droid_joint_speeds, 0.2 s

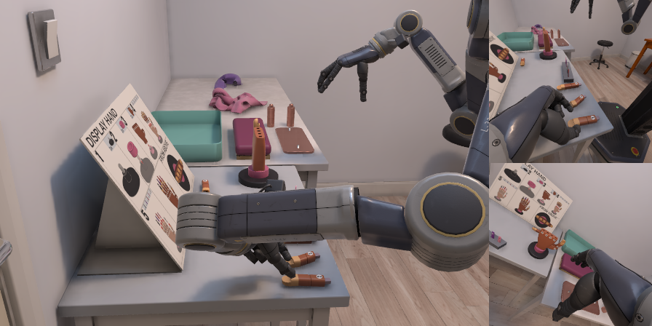R joints 92 30 -61 127 53 -89 -13, 401 -300 221, 19 5 -98, 95 25 20, 96, tips 15 -12 123, 21 106 124, 4 106 125, -13 107 122, -28 104 102. L joints 56 52 -72 52 97 -100 -61, 406 270 48, -57 -24 -79, -38 92 -1, 17, tips 15 -24 124, 16 -69 125, 6 -43 74, -10 -41 66, -21 -39 60. Torso joints 600. Base. Camera 273 883 494, 30 -87 -38, -94 -33 0

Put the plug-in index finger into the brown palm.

[0.00, 0.00, 0.00, 0.00, 0.00, 0.00, 0.00, 0.00, 0.000, 0.000, 0.000, 0.000, 0.000, 0.000, 0.000, 0.000, 0.000, 0.000, 0.000, 0.000, 0.000, 0.000, 0.000, -0.01, 0.00, 0.01, 0.00, 0.00, 0.01, 0.01, 0.83, 0.000, 0.000, 0.000, 0.000, 0.000, 0.000, 0.000, 0.000, 0.000, 0.000, 0.000, 0.000, 0.000, 0.000, 0.000, 0.000, 0.000, 0.000, 0.00]
